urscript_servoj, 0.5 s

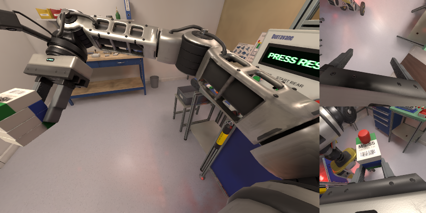R joints 104 6 -88 67 -28 87 -77, 360 109 1231, -62 48 -62, 62 79 0, 43. L joints 16 121 2 96 123 -104 7, 305 460 1267, 0 0 -100, 0 100 0, 110. Torso joints 487. Base. Head -25 38. Camera 119 -36 1373, 71 -33 -61, -42 -91 0
servoj([1.8167, 0.1085, -1.5373, 1.1760, -0.4811, 1.5229, -1.3445]) # right
rq_move(155) # right
servoj([0.2749, 2.1107, 0.0409, 1.6824, 2.1456, -1.8172, 0.1225]) # left
rq_move(0) # left
set_torso([0.487])
set_base([0.000, 0.000, 0.0000])
set_head([-0.4357, 0.6618])

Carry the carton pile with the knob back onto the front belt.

servoj([1.8163, 0.1087, -1.5369, 1.1756, -0.4803, 1.5232, -1.3448]) # right
rq_move(178) # right
set_base([0.156, 0.000, -0.0014])
set_head([-0.4373, 0.6612])
